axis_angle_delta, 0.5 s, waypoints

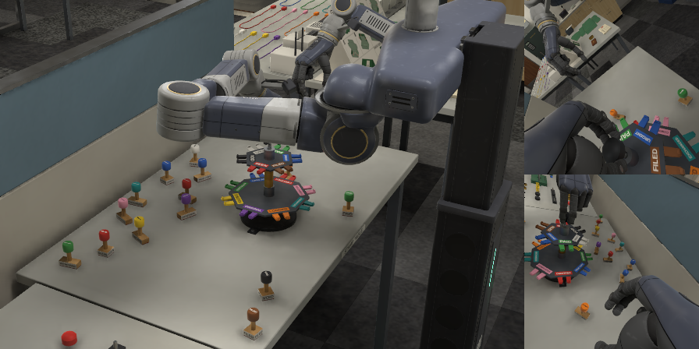R 405 -369 225, -20 17 -97, 65 76 0, 42, tips 15 18 124, 23 76 126, 6 75 126, -10 40 66, -21 39 60. L 382 -69 224, 0 0 -100, 0 100 0, 24, tips 16 -27 124, 23 -66 125, 5 -67 125, -10 -43 56, -22 -42 51. Base. Camera -366 1414 1005, 41 -78 -47, -89 -46 1

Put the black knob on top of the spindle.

right position: 0.0 0.0 0.0; gripper: 4.3; thumb: 0.0 -0.1 0.0; index: 0.0 0.0 0.0; middle: 0.0 0.0 0.0; little: 0.0 0.0 0.0
left position: -0.2 -0.1 0.0; rotation: 0.00 0.01 1.00 38.3; gripper: 1.0; thumb: 0.0 -1.6 -0.5; index: 0.0 0.7 -0.2; middle: 0.0 0.9 -0.4; ring: 0.0 0.0 0.0; little: 0.0 0.0 0.0
base: 0.0 0.0 0.0
